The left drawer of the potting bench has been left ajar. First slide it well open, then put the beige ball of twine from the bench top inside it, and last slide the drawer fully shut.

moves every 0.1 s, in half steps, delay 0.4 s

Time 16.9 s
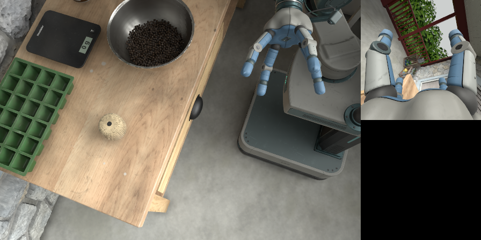C573 R546667322487507401408461509160t500407658i593500658m500593658r407500658e605640413

hold
R500494500
R500482500e500482500
R500466500e500464500
R500452500e502456501
R500450500e504458502
R500454500e502460501
R500460500e500460500
R500462500e500460500
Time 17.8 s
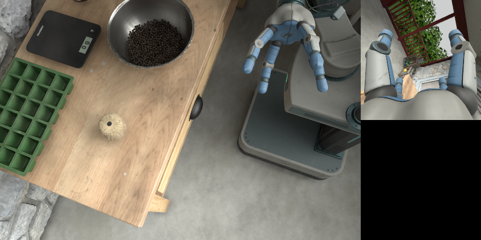C573 R546660322487507401408461509160t500407658i593500658m500593658r407500658e605635413

R500462500e498460499
R500472500e495458497
hold
R500498500
hold
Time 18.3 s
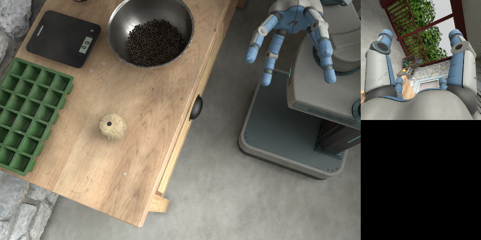C573 R546650322487507401408461509160t500407658i593500658m500593658r407500658e605626413

hold
hold
R490512497506502501500t500507500i493500500m500493500r507500500
R479528492513504500500t500512500i488500500m500488500r512500500
R467548486522506500500t500511500i489500500m500489500r511500500
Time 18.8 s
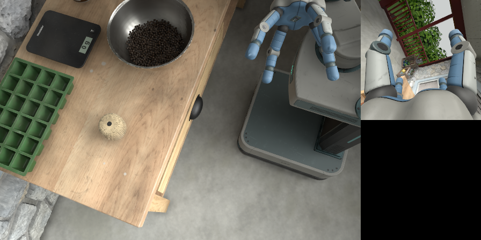C573 R546647322487507401408461509160t500407658i593500658m500593658r407500658e605621412

R457564483529506501500t500511499i489500499m500490499r510500499
R451576483532508502500t500511500i489500500m500489500r511500500
R447580481535510501500t500511500i489500500m500489500r511500500
R449580482537512502500t500512500i488500500m500489500r511500500
R448580484537512502500t500511500i489500500m500489500r511500500
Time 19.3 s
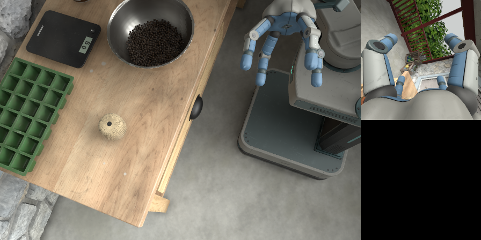C573 R539657319484521404409460506141t500421658i580500658m500580658r420500658e601621412

R452580485537512502500t500511500i489500500m500489500r511500500
R454578484537514502500t500512500i489500500m500489500r511500500
R459576484536514504500t500512500i489500500m500489500r511500500
R465574485537514507500t500512500i488500500m500488500r512500500
R469574487537514507500t500505500i488500500m500488500r512500500
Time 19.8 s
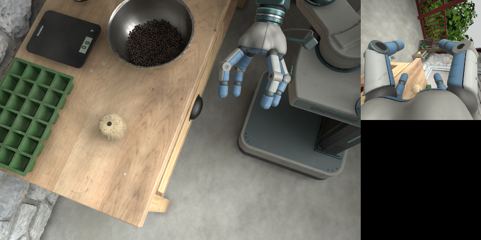C573 R526677315476547415410457502109t500437658i565500658m500566658r434500658e593621411

R472570489535514506500t500505500i494500500m500490500r510500500
R476568490534516508500t500504500i494500500m500494500r506500500
R481566493535516510500t500504499i495500499m500496499r504500499
R487564494535514510500t500509498i485500497m500487497r513500497
R491560496534514512500t500501500i499500500m500499500r501500500e473510422
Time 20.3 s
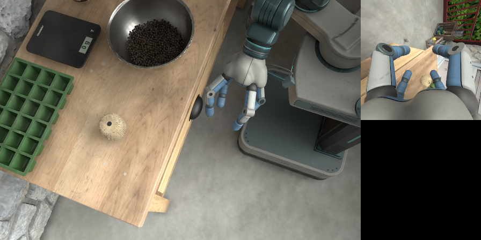C573 R515700312464572440411454497076t500453658i548500658m500547658r453500658e578620402

R495558497533514514500t500498501
R499556502533514514500t500496501
R502554501531514515500
R504552502532514516500i501500500
R508546506531512518500
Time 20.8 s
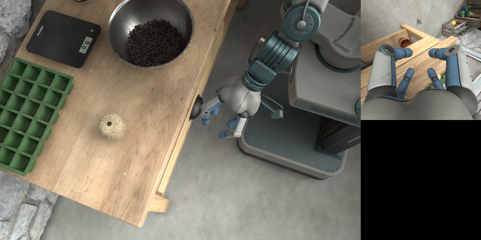C573 R511715311452581467415448494062t500459657i540500657m500540657r460500657e570621388

R510546507531512518500
R508544511531512519500
R510544512531510519500
R512542512531510519500
R513540515530510521500
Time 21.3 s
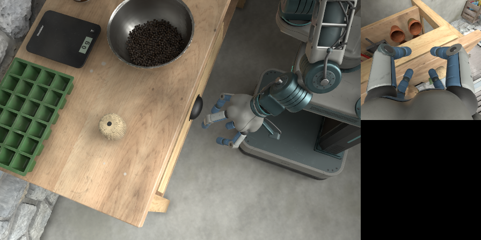C573 R512728313439579496422439487068t500456658i544500658m500543658r457500658e567627363

R510540516530508521500
R509540518530508521500
R506538519530506521500
R506538521529506523500
R502540523529506523500
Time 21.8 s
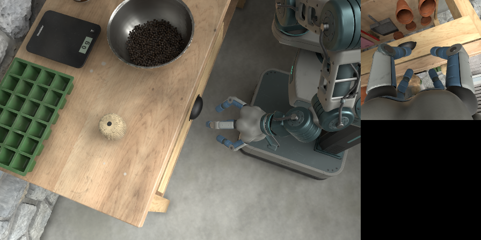C573 R514739317427564523432431476068t500456658i544500658m500544658r456500658e572640338

R498540523529504523500
R493536523524502519500
R492530521520502514500
R493522514514502509500
R496512507508500506500
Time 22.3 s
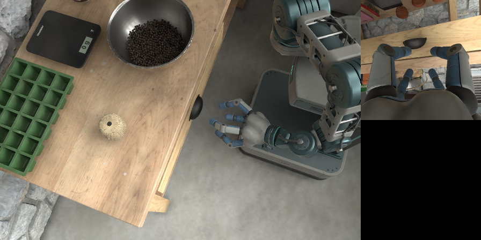C573 R515749323418539542444427460068t500456658i544500658m500544658r456500658e580661316

R498504504
hold
hold
R489516508505500503500
R479532516510500507500
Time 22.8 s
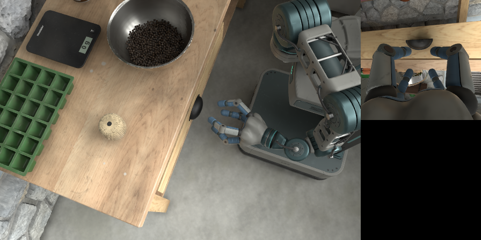C573 R514755327415524547452428450068t500456658i544500658m500544658r456500658e584678307

R464542525514500511500
R456542530518498513500
R456534532517498511500
R460522527514498509500
R464512523510498507500
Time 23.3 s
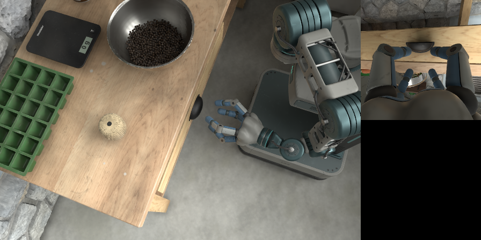C573 R511759330415519549454429447068t500456658i544500658m500544658r456500658e583684305

R471508519507500504500
R483504512504500502500e484516488
Re498504490
hold
Rt500505500i495500500m500494500r506500500
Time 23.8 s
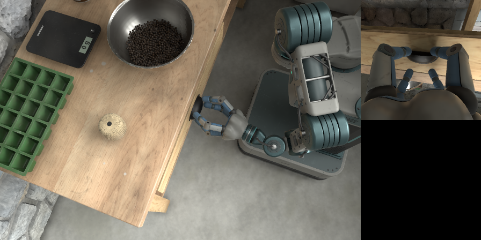C573 R499765337413504550460433437068t500456658i544500658m500544658r456500658e575705302

R499500502
Rt500505500i495500500
Rt500505500i495500500m500494500r506500500
Rt500505500i495500500m500495500r505500500
Rt500500499i495500500m500495500r505500500
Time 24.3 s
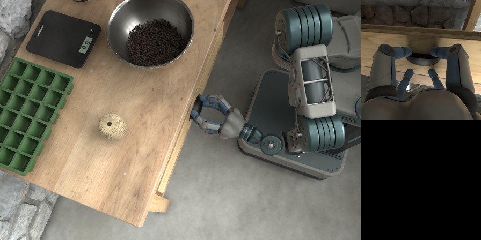C573 R498766338413504549461433437061t500460658i541500658m500540658r460500658e574705301

Rt500499500i495500500m500494500r506500500
Ri495500500m500495500r501500500
Ri495500500m500498500
Ri495500500m500500499
Ri495500500
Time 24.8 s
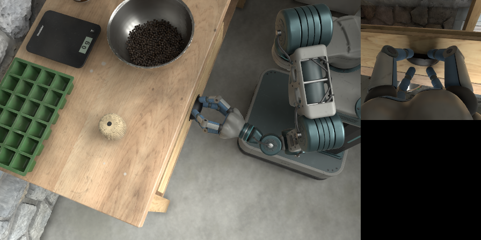C573 R498766338413504550461433437052t500463657i534500658m500533658r466500658e574705301

Rt500510497i488500495m500485495r515500495
Rt500519493i476500488m500472488r528500488
Rt500525489i466500480m500463480r537500480
R506500496t500522490i468500481r534500481
R522500491i471500483m500469482
R541500484
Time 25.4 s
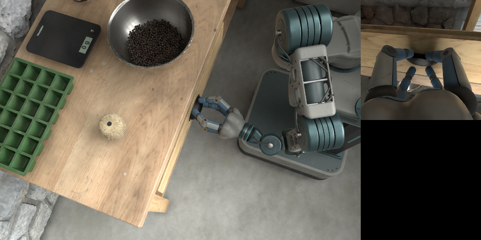C573 R498766338413504550461433437046t500464657i528500657m500529657r469500657e574705301

R569498473
R594498463
R605498458499500497500
R610498458499502497500
R608498457499504497500
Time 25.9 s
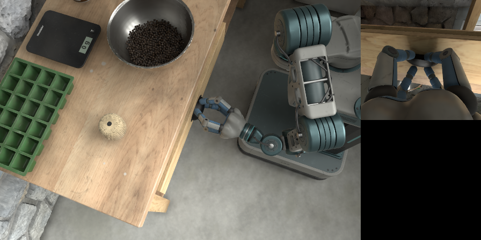C573 R502766337413504550461433437038t500468656i524500656m500525656r473500656e578705301

R608498457499506497500
R610498456499508497500
R610498456499510497500
R611498454499512497500
R609498455499512497500
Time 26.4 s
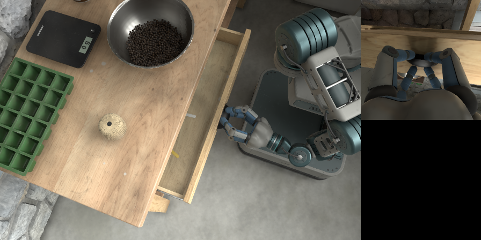C573 R523766329414505551460433438038t500468656i524500656m500524655r473500656e595702300

R606498456498512495500
R600498460499514493500
R584498465499512493500
R562498472498510495500t500516493i479500488m500479489r525500487
R543498481t500506498i493500497m500493497r509500496
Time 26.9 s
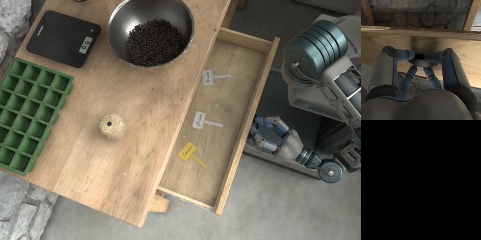C573 R547765320418505557455432442037t500467656i523500655m500523654r473500656e610702297

R531498486t500499500i501500500m500501500r499500500
Rt500497499i503500500m500503500r497500499
Rt500496499i504500499m500504500r496500499
R513500491499504497500t500491500i515500500m500514501r488500499
R507500495t500490501i515500500m500516501r487500500
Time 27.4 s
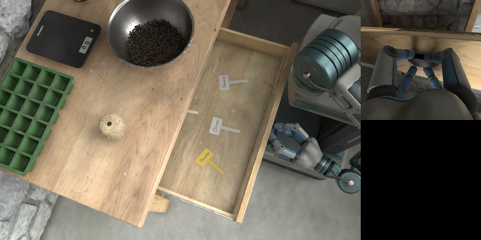C573 R560765315421507561451433444040t500464657i525500656m500524654r471500658e619701294

Rt500497501i515500500m500516501r491500500
R503500499t500497500i510500500m500512501r493500500
R512496490493504496500t500486500i516500500m500517501r484500500
R521490479484508492500t500484500i514500500m500515500r483500500
R517476470477508489500m500511500
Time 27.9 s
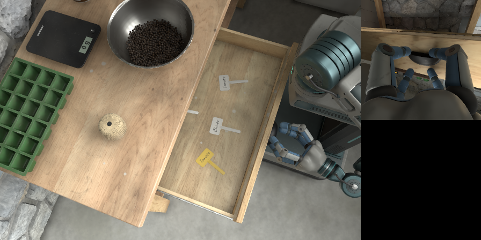C573 R562765313422509562449433446068t500454657i542500657m500541656r457500657e620700292

R504458464473506487500i505500500m500505500r494500500
R490434462470502488500
R478412463468500489500
R465404467464498491500
R452406475464498491500
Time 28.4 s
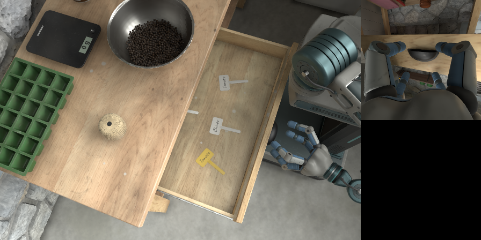C573 R565761307427525564441430459102t500439657i560500657m500560657r440500657e615689292

R437412483465498494500e431372546
R426420488469500496500
R416432495470502499500
R407438499469502500500
R403446504470502501500
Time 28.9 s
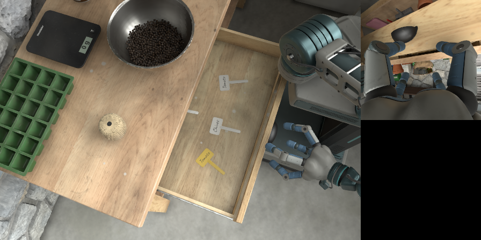C573 R557740300430548553435427480103t500439657i561500657m500561657r439500657e602663301

R401452507472504502500
R399458511471504504500
R398460513471504504500
R397464515471504506500
R396466516472504507500
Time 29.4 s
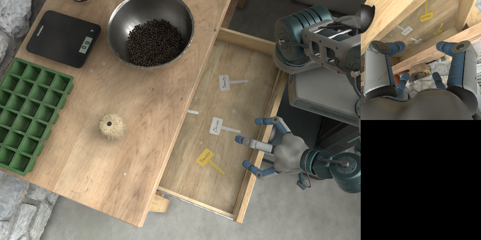C573 R531723299432563537433426505103t500439657i561500657m500561657r439500657e579638320

R396468518471504506500
R396470521471504506500
R396472523471504506500
R396474523469504505500
R396476523469504505500
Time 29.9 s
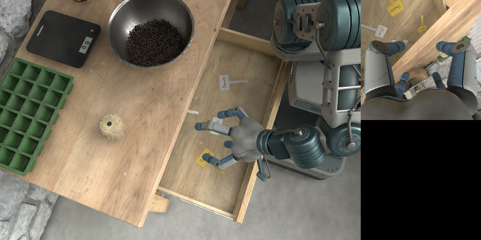C573 R506714302431568525437427525103t500439657i561500657m500561657r439500657e567632333

R397480525469502505500
R395486524469502505500
R394494526469502505500
R396504523471500504500
R404510518477500502500
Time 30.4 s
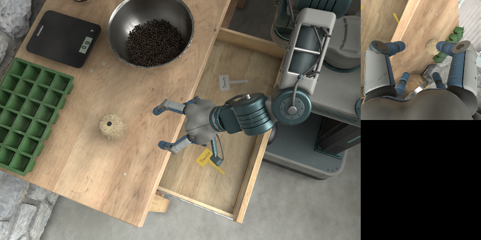C573 R476706309428569507442435549103t500439657i561500657m500561657r439500657e555628352

R426516511481500502500
R449520504488498501500
R476514499
hold
hold
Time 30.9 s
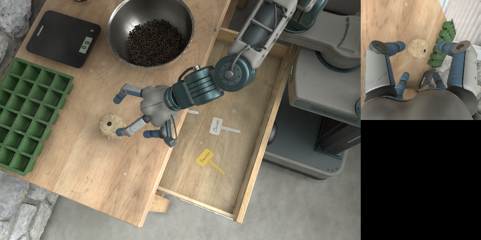C573 R452706314426567494445445563103t500439657i561500657m500561657r439500657e547630359

hold
R489514499
R476528499
R462544497
R453552495500498500500
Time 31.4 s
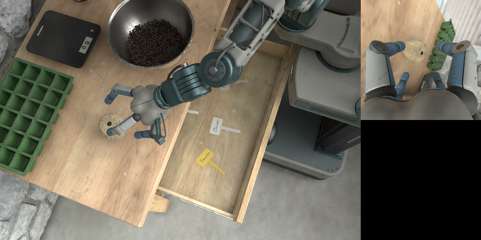C573 R447708314426567491444447564103t500439657i561500657m500561657r439500657e543632359

R453550495
R458544495
R466534497499498502500
R475526497t500505500i494500500m500495500r505500500
R486516497
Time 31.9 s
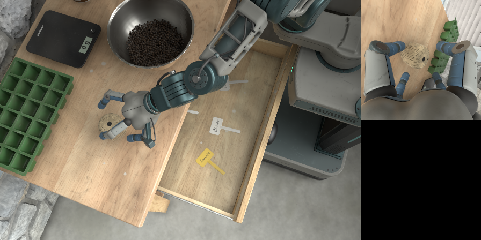C573 R439718314427567491444447564103t500439657i561500657m500561657r439500657e536637356

R494506499498498499500t500505500m500495500r505500500
Rt500505500i495500500m500495500r501500500
R499500502500500500500t500500501i495500500m500495500
Ri495500500m500495500
Rt500499500i495500500m500495500
